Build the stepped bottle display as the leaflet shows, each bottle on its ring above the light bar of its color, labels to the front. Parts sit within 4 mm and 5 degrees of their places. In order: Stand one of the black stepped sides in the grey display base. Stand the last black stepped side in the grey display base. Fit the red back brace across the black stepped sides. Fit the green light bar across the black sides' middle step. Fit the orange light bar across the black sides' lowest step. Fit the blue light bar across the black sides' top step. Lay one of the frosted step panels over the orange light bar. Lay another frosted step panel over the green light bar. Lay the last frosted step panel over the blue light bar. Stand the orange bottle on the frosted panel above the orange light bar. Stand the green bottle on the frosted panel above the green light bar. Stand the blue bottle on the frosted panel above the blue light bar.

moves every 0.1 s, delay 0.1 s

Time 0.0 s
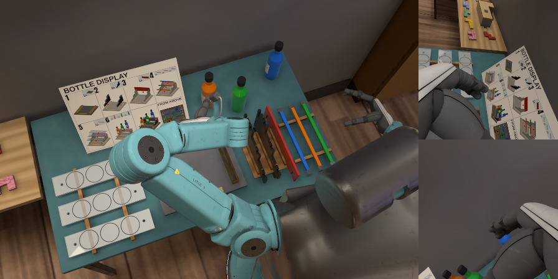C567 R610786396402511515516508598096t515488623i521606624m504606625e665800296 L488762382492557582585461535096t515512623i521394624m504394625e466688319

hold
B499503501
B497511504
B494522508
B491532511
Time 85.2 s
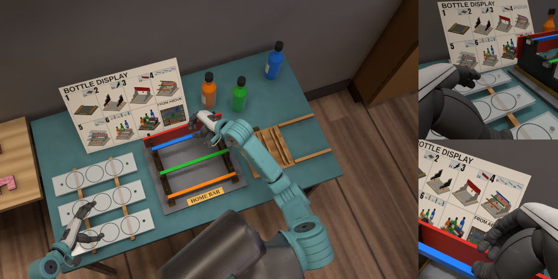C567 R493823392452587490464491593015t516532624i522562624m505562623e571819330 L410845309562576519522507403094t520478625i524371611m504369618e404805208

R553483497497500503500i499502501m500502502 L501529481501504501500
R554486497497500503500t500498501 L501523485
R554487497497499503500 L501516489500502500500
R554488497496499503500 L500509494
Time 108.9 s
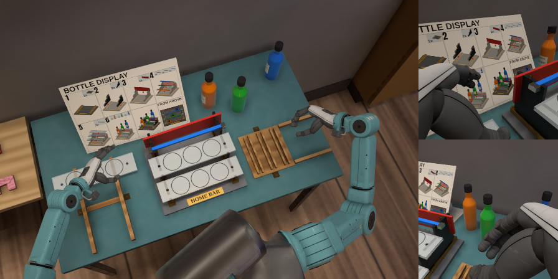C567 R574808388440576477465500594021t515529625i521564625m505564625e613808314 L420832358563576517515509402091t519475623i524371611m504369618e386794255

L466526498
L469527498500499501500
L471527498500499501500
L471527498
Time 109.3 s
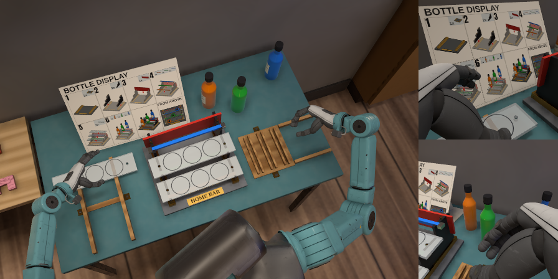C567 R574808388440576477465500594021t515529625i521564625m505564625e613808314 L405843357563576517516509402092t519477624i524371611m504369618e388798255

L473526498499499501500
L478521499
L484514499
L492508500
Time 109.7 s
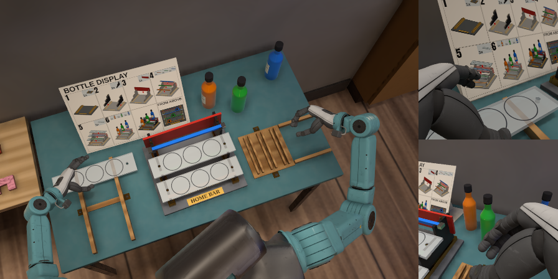C567 R574808388440576477465500594021t515529625i521564625m505564625e613808314 L394853356562577517517508402092t519477624i524371611m504369618e392802260

hold
hold
hold
L502507500
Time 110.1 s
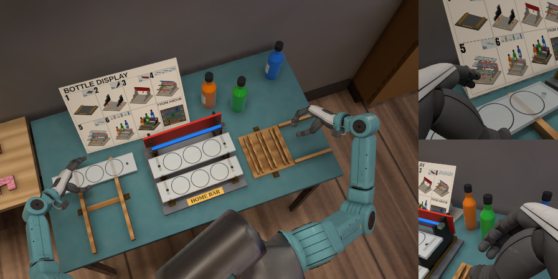C567 R574808388440576477465500594021t515529625i521564625m505564625e613808314 L392855356562577517517508402092t519477624i524371611m504369618e393802262

L504514501
L508522502
L509526503
L509524502
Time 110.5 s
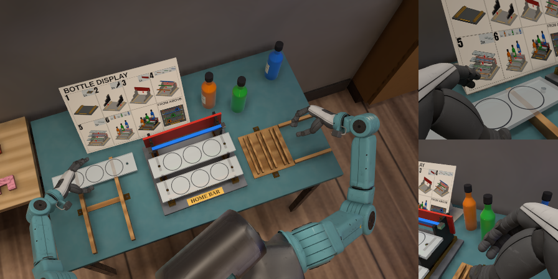C567 R574808388440576477465500594021t515529625i521564625m505564625e613808314 L393861357562577517517508402092t519477624i524371611m504369618e395804264

L506518502
L503510501
hold
hold
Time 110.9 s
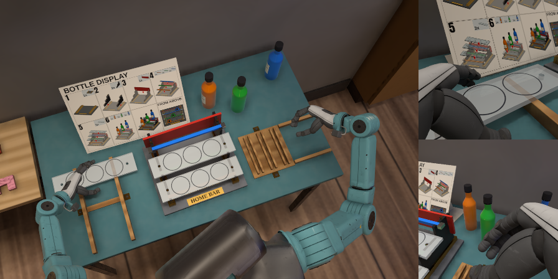C567 R574808388440576477465500594021t515529625i521564625m505564625e613808314 L396869357562577517517508402092t519477624i524371611m504369618e399807268

Lt499508500m500509504
Lt501491499m500510505
Lt501484498m500509504
Lt501484498m500509504
Lt501484497m500510504
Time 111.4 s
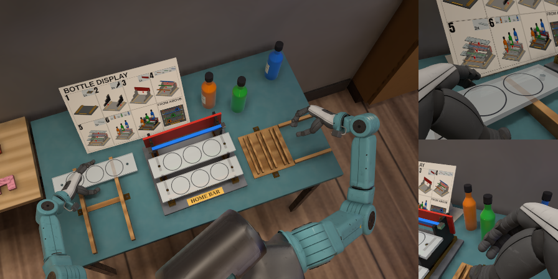C567 R574808388440576477465500594021t515529625i521564625m505564625e613808314 L396868358562577517517508402084t519472624i524371611m504376622e399807268

Lt502486496m500510503
Lt502485496m500509503
L500501500t501485495
Lt501485495
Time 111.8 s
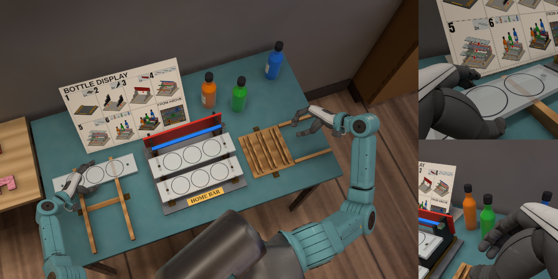C567 R574808388440576477465500594021t515529625i521564625m505564625e613808314 L396868357561577517517508402073t521462623i524371611m504378622e399807268

Lt500485495
Lt499487496
Lt499488497
L500499500
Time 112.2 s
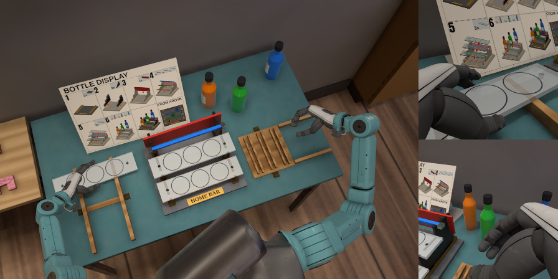C567 R574808388440576477465500594021t515529625i521564625m505564625e613808314 L396869357562577517517508402071t521460623i524371611m504376622e400807268

L501492500
L501483501e489493490
L503469502
L505458502
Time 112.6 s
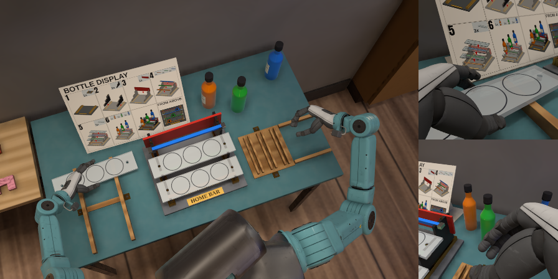C567 R574808388440576477465500594021t515529625i521564625m505564625e613808314 L396865357561577517517508402071t520460624i524371611m502376622e397806265

L509450503
L512446505
L515445505
L515445505e484476495
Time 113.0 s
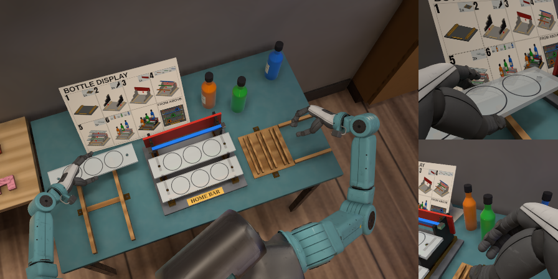C567 R574808388440576477465500594021t515529625i521564625m505564625e613808314 L400843359561577517517508402071t520460624i524371611m502376622e388796258

L514445505e486476499
L514445505e489478502
L514445505500501499500e492480504
L514445505e494481507
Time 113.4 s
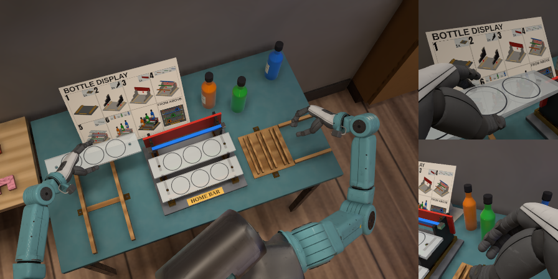C567 R574808388440576477465500594021t515529625i521564625m505564625e613808314 L406823361561577517517508402071t520460624i524371611m502377622e384789257

L514445505e495482509
L514446505e496482511
L514446505e497481513
L515445506e499481515
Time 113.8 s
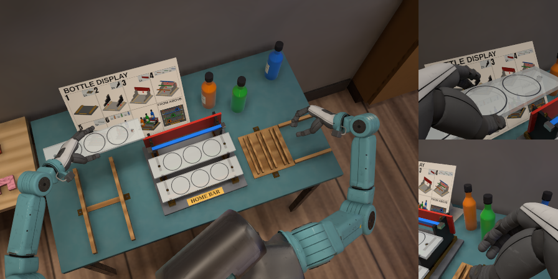C567 R574808388440576477465500594021t515529625i521564625m505564625e613808314 L413797364562577516517507402071t520460624i524371611m502377622e381779262

L516446506e501481518
L518447506e503480520
L525452509501501500500e506481524
L534460512
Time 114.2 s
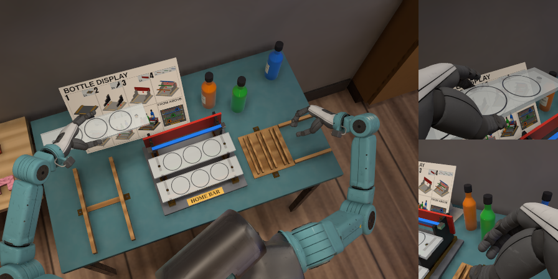C567 R574808388440576477465500594021t515529625i521564625m505564625e613808314 L419777366562577516517507402071t520460624i524371611m502377622e381772269

L543473515
L548484516
L551495517501501499500
L551506517
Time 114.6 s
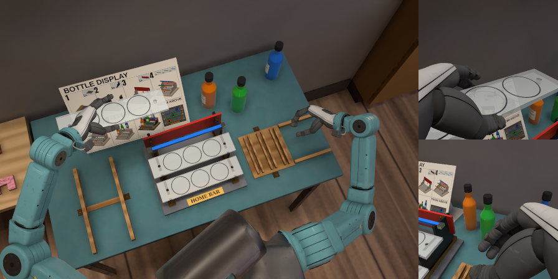C567 R574808388440576477465500594021t515529625i521564625m505564625e613808314 L436765372562577516516508402071t520460624i524371611m502376622e387767281

L548519516
L543529514501501500500e517511518
L535539511
L528545508
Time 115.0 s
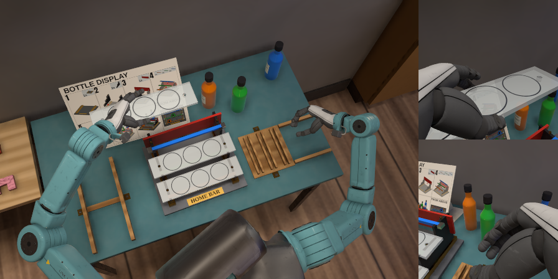C567 R574808388440576477465500594021t515529625i521564625m505564625e613808314 L456772379563576515515508401071t520460624i524371611m502376622e394770291

L523550507
L521550507
L521551507
L521551506
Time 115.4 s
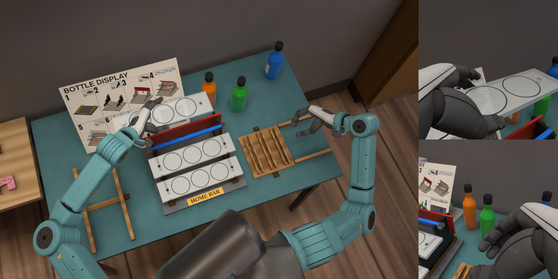C567 R574808388440576477465500594021t515529625i521564625m505564625e613808314 L467793383563576515514508401071t520460624i524371611m502376622e400780294

L521550506e516523502
L521549506500501500500
L519546506
L515542505
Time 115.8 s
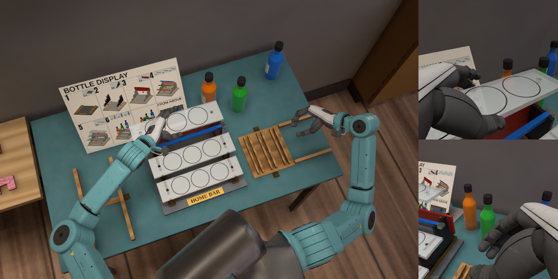C567 R574808388440576477465500594021t515529625i521564625m505564625e613808314 L476814386563576515514508401071t520460624i524371611m502376622e407791295

L509532503
L504522501
L502511500
hold
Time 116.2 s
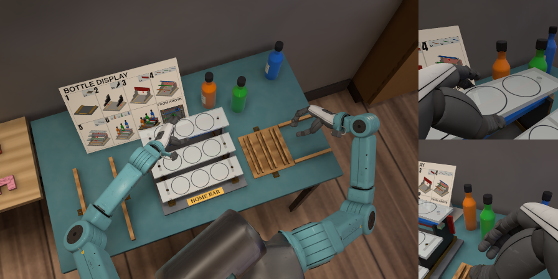C567 R574808388440576477465500594021t515529625i521564625m505564625e613808314 L481829387563576514513508401071t520460624i524371611m502377622e413797295

hold
hold
hold
L499499500
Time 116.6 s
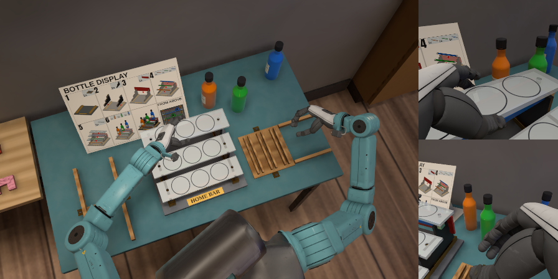C567 R574808388440576477465500594021t515529625i521564625m505564625e613808314 L481830387563576514513508401071t520460624i524371611m502377622e414798295

L499500500501499499500
L498501501502499498500
L498502501502500497500
L498503501501500496500
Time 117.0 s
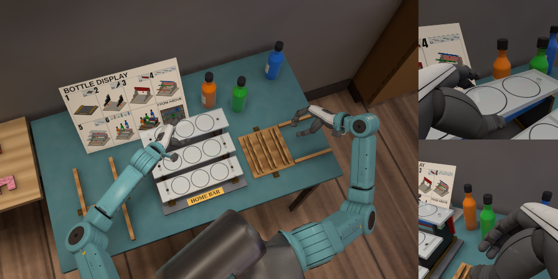C567 R574808388440576477465500594021t515529625i521564625m505564625e613808314 L480830387564575516514509401071t520460624i524371611m502377622e414799294

L499503500501499496500
L499502500
L499503500501500499500
L500504500
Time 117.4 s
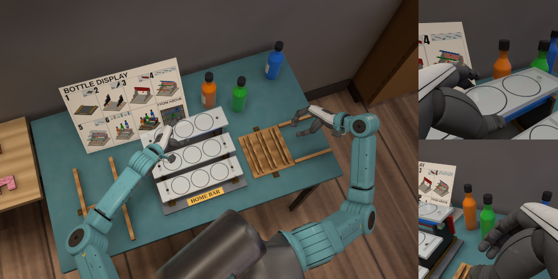C567 R574808388440576477465500594021t515529625i521564625m505564625e613808314 L480831388567572517515509402071t520460624i524371611m502377622e414800293

L500506500
L500505500
L500505500
L500505500
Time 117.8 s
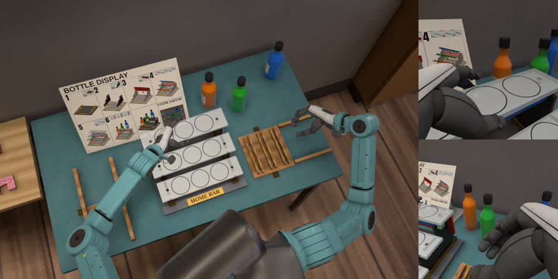C567 R574808388440576477465500594021t515529625i521564625m505564625e613808314 L480834388568572517515509402071t520460624i524371611m502377622e414801293

L500505500
hold
hold
Lt499497499m500497499
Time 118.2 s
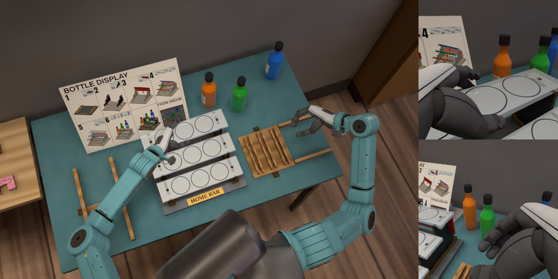C567 R574808388440576477465500594021t515529625i521564625m505564625e613808314 L480835388568572517515509402071t520460624i524371611m502376622e415802292

Lt499508500m500492496
Lt500506500m500490495
Lt501506499m500490495
L500501500t499509500m501497499
Lt498511501m501501501
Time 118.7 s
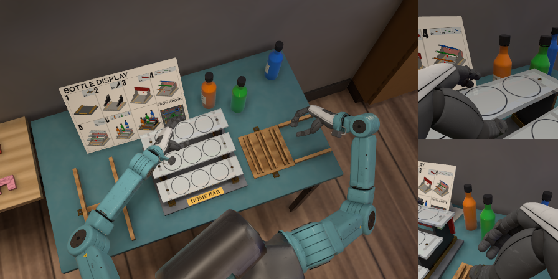C567 R574808388440576477465500594021t515529625i521564625m505564625e613808314 L480835388568572517515510402083t520466624i524371611m502365617e415802292

Lt497512501m502503502
Lt498507500m501502501
Lt499503500
hold
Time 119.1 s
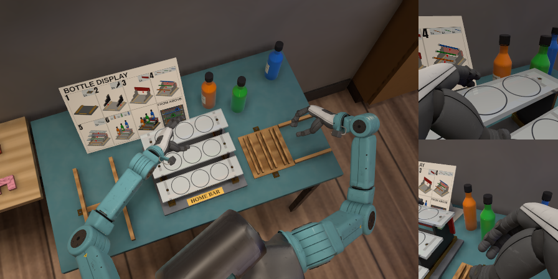C567 R574808388440576477465500594021t515529625i521564625m505564625e613808314 L480836388568572517515510402093t517478624i524371611m504368618e415802292

hold
hold
R496499503500503500500t500498500i500502500m499502500 L501494497t500499499
R491498508500507499500t500493500i500508500m499508500 L502487494
R485497513500512499500t500487500i500513500m500513500 L502480488e490496496
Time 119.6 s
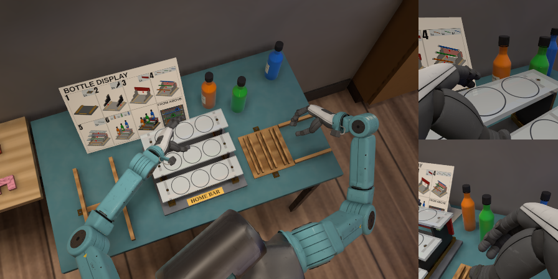C567 R573808389439577479468500595022t515528625i521565625m504565625e613808314 L480834387568572517515510402093t518477624i524371611m504368618e414802292

R481498517500516499500t500483500i500517500m500517500 L500476483t500499500e486495493
R476500521500521499500t500482500i500518500m500518500 L487475479499499500500t500499500e478494487
R473503525500524499500t500481500i500518500m500518500 L472477477498498500500e471492480
R471507526500524499500t500485500i500514500m500514500 L462480476498497500500e467488476
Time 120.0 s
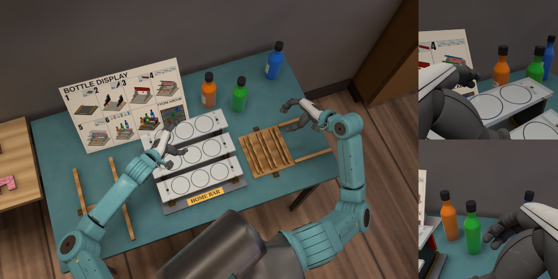C567 R564808397437578495493501600061t515509625i521585626m504585626e610810315 L477824379567572518517509402092t518476624i524371611m504368618e408800288

R471510526501524499500e474514511 L458482477498497500500
R473512523501522500500 L457484477498497501500
R477512520501519500500 L456486477498497501500
R483511515500515499500 L456487476498497501500
